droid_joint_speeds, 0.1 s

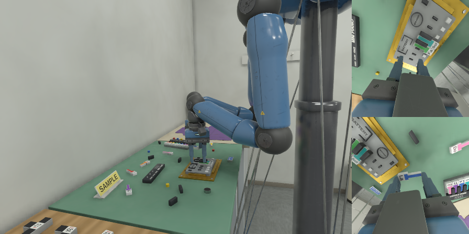R joints -22 -7 121 0 -113 -44, 357 -107 868, 0 0 -100, 91 -42 0, 59. L joints -32 -13 125 0 -112 -42, 302 78 863, 0 0 -100, -96 -27 0, 39. Torso joints 700. Base. Camera 95 885 1161, 34 -93 -15, -94 -33 -5

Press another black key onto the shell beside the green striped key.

[-0.44, -0.09, 0.09, -0.02, 0.00, 0.00, 0.47, 1.03, -0.21, 0.16, 0.01, 0.03, -0.08, 0.52, 0.000, 0.000, 0.000, 0.00]
